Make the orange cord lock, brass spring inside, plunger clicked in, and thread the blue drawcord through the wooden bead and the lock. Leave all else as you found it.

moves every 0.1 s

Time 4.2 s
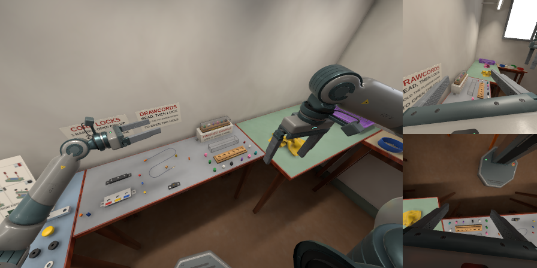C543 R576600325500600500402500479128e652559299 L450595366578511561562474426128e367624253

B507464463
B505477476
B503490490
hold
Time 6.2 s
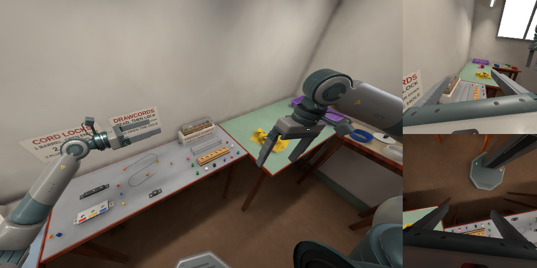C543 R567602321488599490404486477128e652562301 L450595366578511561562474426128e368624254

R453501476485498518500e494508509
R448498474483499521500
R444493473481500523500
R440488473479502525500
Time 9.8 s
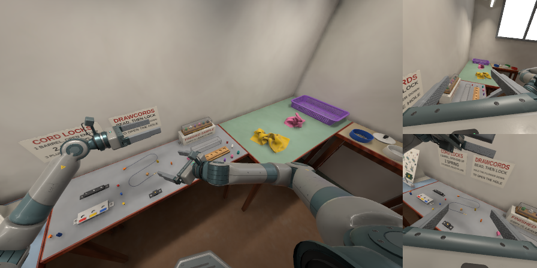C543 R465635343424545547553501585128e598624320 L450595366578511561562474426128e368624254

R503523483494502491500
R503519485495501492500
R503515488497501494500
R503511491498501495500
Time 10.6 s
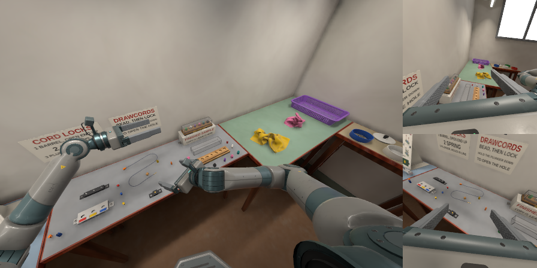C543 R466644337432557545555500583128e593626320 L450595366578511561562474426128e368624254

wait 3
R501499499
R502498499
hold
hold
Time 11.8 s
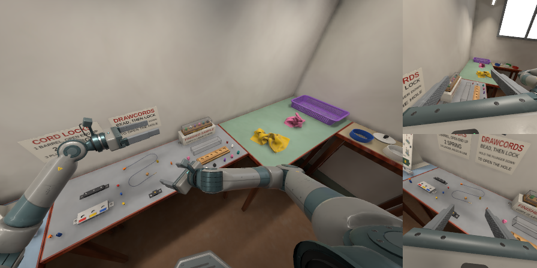C543 R464645336432557545555500583088e590627320 L448596365577513562563474427128e366623251

R469518488500500500460e468520491 L466517473493494506500
R466519486500500500466 L458522468491492507460
R465520486 L453525464490491508460
R466521488 L450526462489491508460
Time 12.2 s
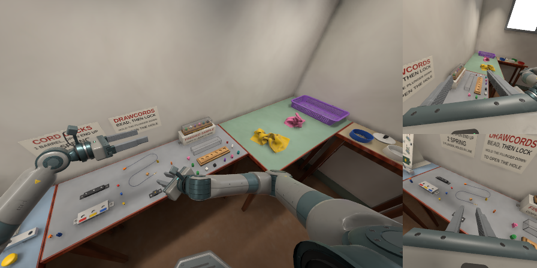C543 R453651332432558545555500583036e580634317 L436603356571523567571472435090e357617237

R468523491 L450527461489491509460
R471525495 L449527461489491509460
R476526500500500501500 L450527461489491509482
R482525504 L450527462489491509500
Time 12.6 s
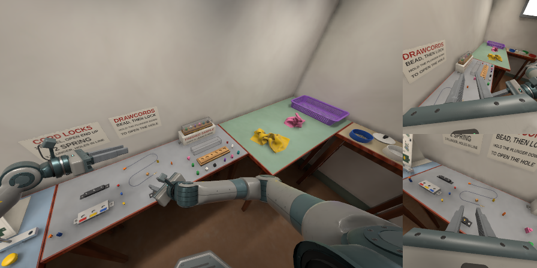C543 R444659331432558545555500583036e572638314 L419612344561538570579472446032e348604219

R487521505 L451526462489491509500
R492516505 L452525463489491509500
R496510504 L460521469491493507500
R498504501 L469516475493495506500e488442480
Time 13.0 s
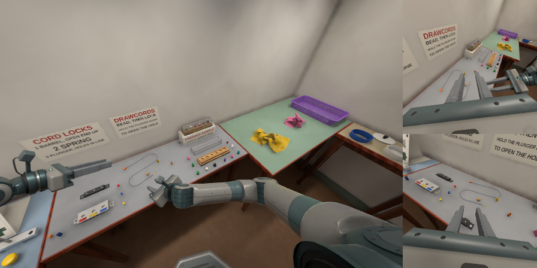C543 R440665333431557545555500583036e570639313 L403620332550551570587474458032e342585205

L477513481494496505500e491449490
L480511484495496504500e494460491
L482510485495496504500e499483489
L476513481494496504500e507516479
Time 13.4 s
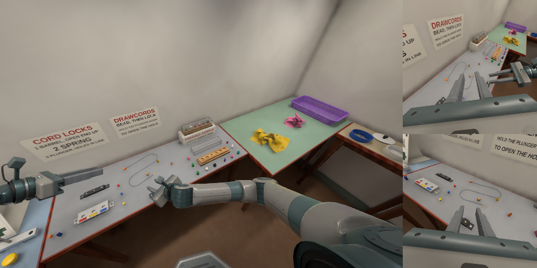C543 R439666333432557545555500583036e569640312 L396625327544557569590475463032e339571201

L466518473493494506500
L455523465491492508500
L449526461490490509500
L447527460489490509500
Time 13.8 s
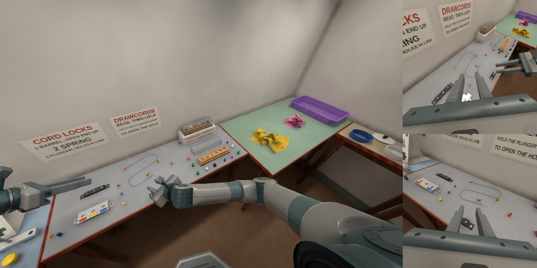C543 R439666333431557545555500583036e569640313 L383631318535566566594479472032e345583189

L447528461488490509500
L448528461488490509500e512508474
L448528461488490510500
R501499500 L448528461488491510500
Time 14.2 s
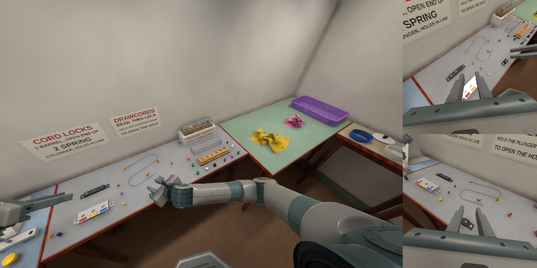C543 R439665333431557545555500583036e569639313 L366640305521577561598485484032e350588180

L449527461489491509500
L450528462489491509500
L451529463489491509500
L456532466490492508500e509511492
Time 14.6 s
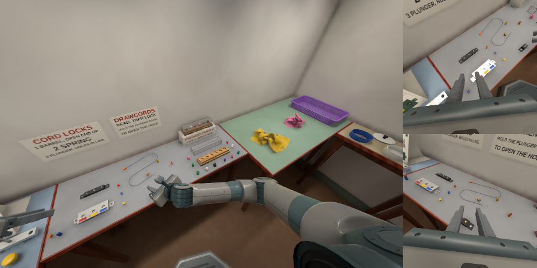C543 R439665333431557545555500583036e569639313 L350649294508585552600493495032e353589174

L463535472492493507500e509514494
L475538480494495505500e507515499
L486538488
L494533494
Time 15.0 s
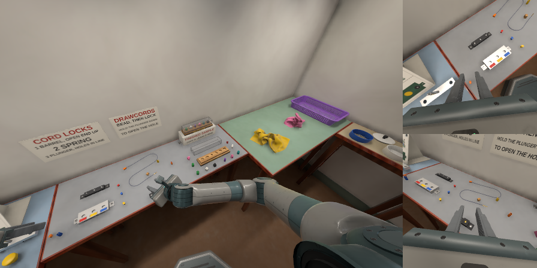C543 R439666333432557545555500583036e569639313 L340662286500589546600499502032e356594172

L499525498
L501516499
hold
hold
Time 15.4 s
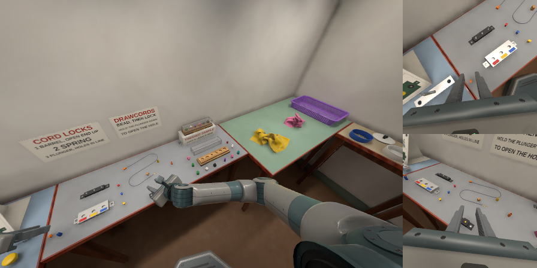C543 R440666333432557545555500583036e569639313 L339669286499589545600500502032e356596173

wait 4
L502498499
L502497499
hold
hold
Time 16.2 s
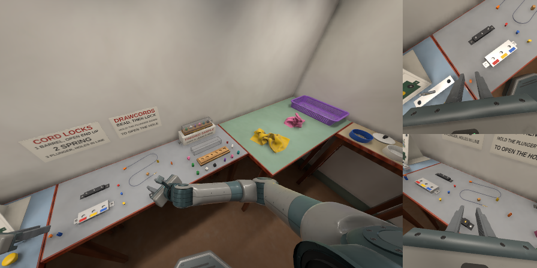C543 R439666333432557545555500583036e569639313 L340669286499589546600500502032e356596172

hold
R501504498500500500477 L501503499500500500488
R500510497 L501510497
R500519495 L501519496
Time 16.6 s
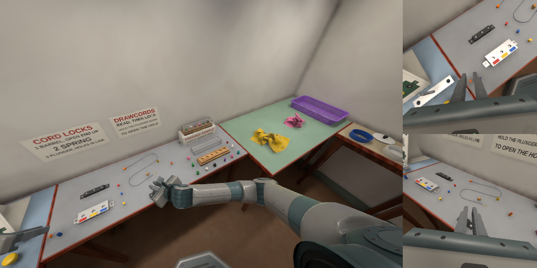C543 R439667333432557545555500583013e569640312 L339670285499589545600500502020e356596172

R499525494 L500525495
R500525494e500511485 L501525495
R500521495 L500521496
R501516497 L501516497
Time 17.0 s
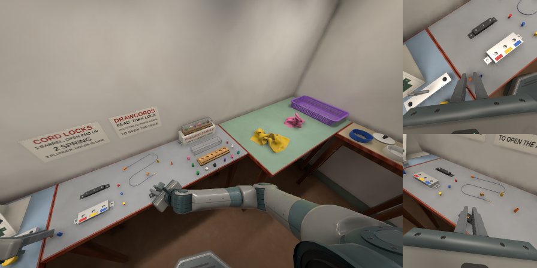C543 R439675331432557545555500583013e570643308 L339678284500589545600500502020e358599173

R501513498 L501513498
R501511499 L501508499
R501509499
R501505499
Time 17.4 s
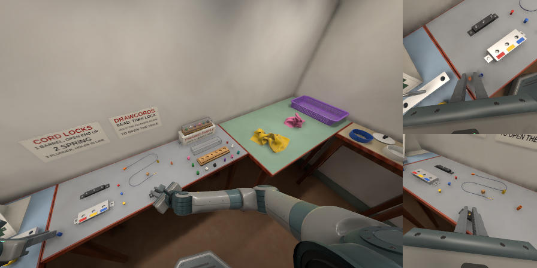C543 R439679331432557545555500583013e570644307 L339681284499589545600500502020e359601173

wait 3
R501500500
R501501500
R501502500
R501503500
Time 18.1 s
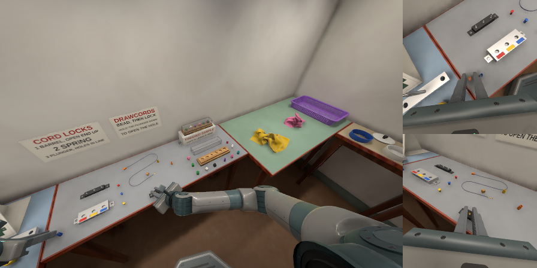C543 R439679331431557545555500583013e570644306 L339681284499589546600500502020e358601173

R501499500
hold
hold
hold
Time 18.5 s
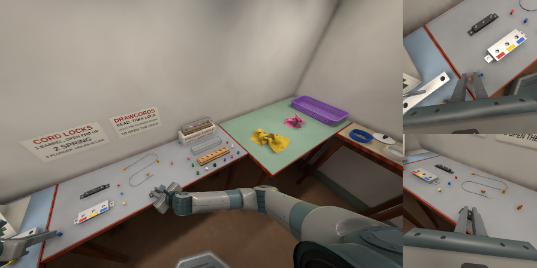C543 R439679331432557545555500583013e570644306 L339681284499589545600500502020e359601173

hold
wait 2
R501499499501501500500
hold
hold
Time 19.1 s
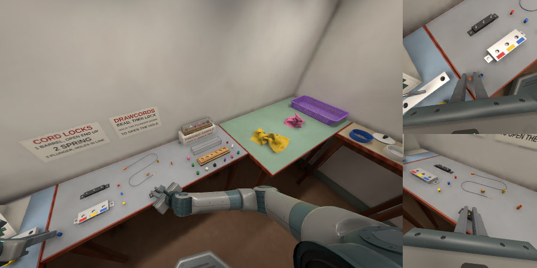C543 R439679331432557546556500583013e570645306 L339681284499589545600500502020e359601173

R501499499500500500500
hold
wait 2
R501499499500500500497 L501499499500500500497
hold
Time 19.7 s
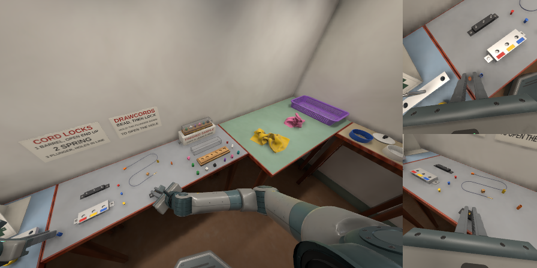C543 R439679331432557546556500583010e570645306 L339681284499589545600500502017e359601173

R501499499500500500497 L501499499500500500497
hold
R501499499500500500497 L501498500500500500497
hold
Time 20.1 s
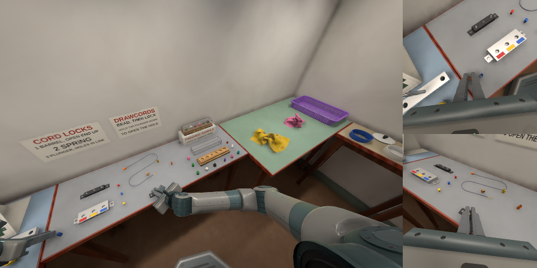C543 R439679331432557546556500583004e570645306 L339681284500589545600499502011e359601173

L501498500500500500497
hold
hold
R501499499500500500507
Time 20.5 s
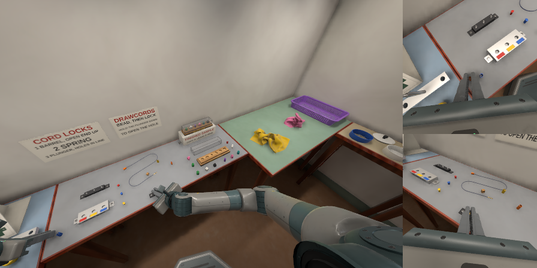C543 R439679331432557546556500583004e570645306 L339681284500589545600499502009e358601173

hold
hold
L501499499
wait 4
L501499498
hold
hold
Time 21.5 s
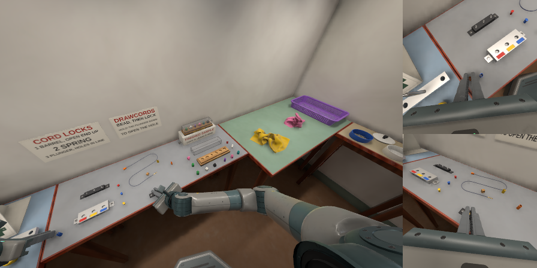C543 R439679331432557546556500583005e570645306 L339681284500589545600499502009e359601173

hold
R501495499 L501495499
R501490499 L501490499
R501483499 L501484500
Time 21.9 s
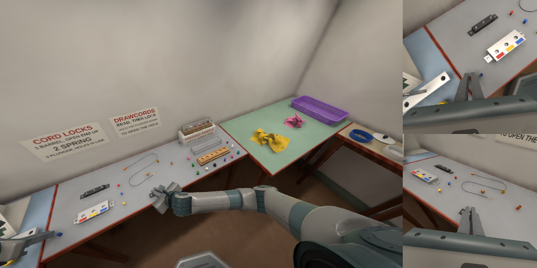C543 R439678331432558546556500583005e570644306 L339680284500589545600499502009e359600173

R502479501 L501479499
R504480509 L501475499
R507484519 L501473499
R510490530 L501476500
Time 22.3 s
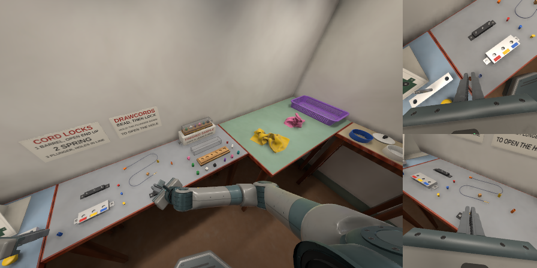C543 R440672334432558546556500583005e570642310 L339673284500589545600499502009e358598172

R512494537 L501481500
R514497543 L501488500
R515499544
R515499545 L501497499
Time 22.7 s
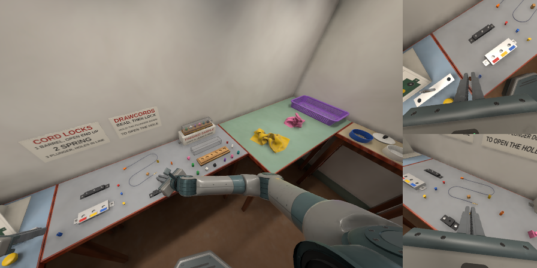C543 R444672348432558546556500583005e574636316 L339669284500589545600499502009e357596171

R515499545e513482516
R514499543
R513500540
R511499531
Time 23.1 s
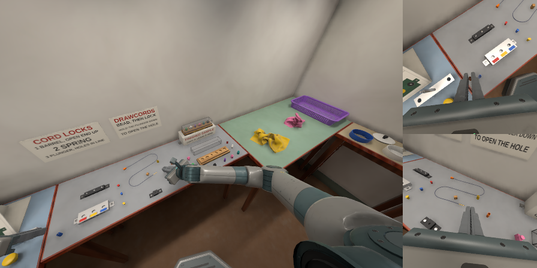C543 R448672361432558546556500583001e578630321 L339669284500589545600499502009e357596171

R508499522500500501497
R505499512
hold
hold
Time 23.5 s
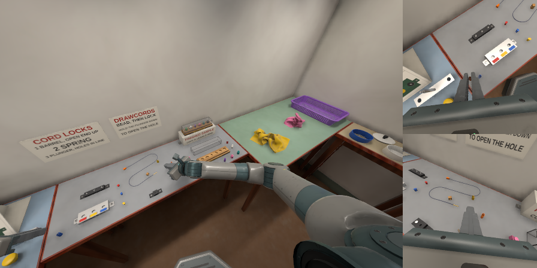C543 R449672366432557545556500583000e580628323 L339669284500589545600499502009e357596171

hold
R502499498499499497526
R502500496498497494500
R503500494496494489500
R505502492494492485500
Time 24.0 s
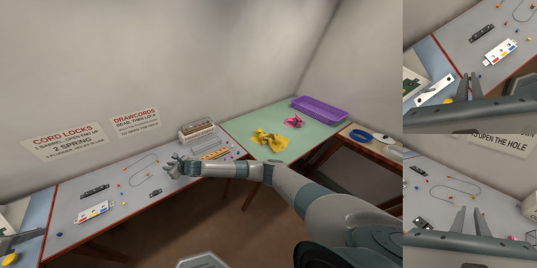C543 R449672365434562543553499585026e579624326 L339669284500589545600499502009e357596171

R506501491493491482500
R507502490492491481500
R507502490492491481500
R507502490492491481500
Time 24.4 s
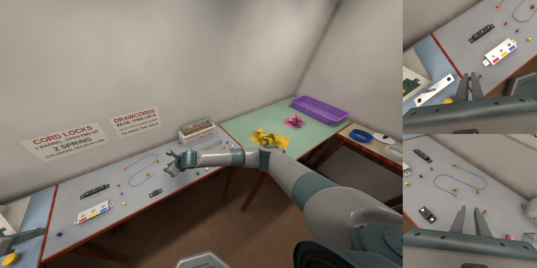C543 R451673362444576532545496589026e574612336 L339669284500589545600499502009e357596171

R507502489492491481500
R507502490492491480500
R507502489492490480500
R507502490492490480500
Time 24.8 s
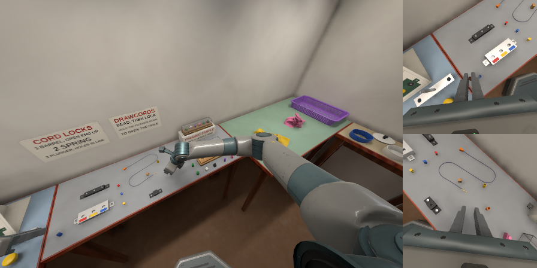C543 R453675359459589520534495594026e565602343 L339669284500589545600499502009e357596171

R507502489492490481500
R507502489493491481500
R507502489493491481500
R507501490493491481500
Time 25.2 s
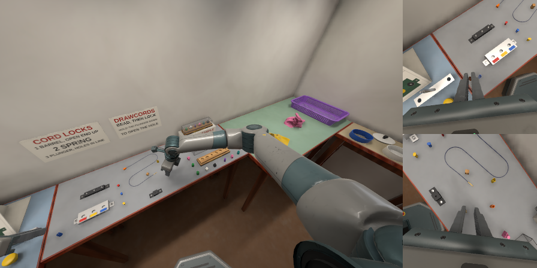C543 R455676356477597509523497597026e554595345 L339669284500589545600499502009e358596171

R506501491494492484500
R505500493495494488500
hold
hold
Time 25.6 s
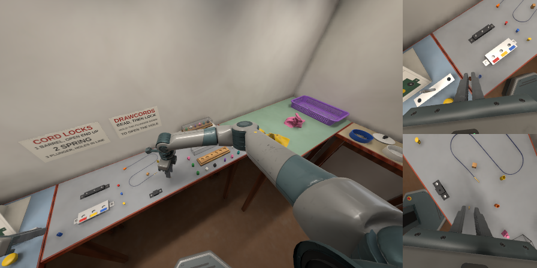C543 R456676354492600502515500599026e546591345 L339669284500589545600499502009e358596171

hold
R501499499500500499500
hold
hold
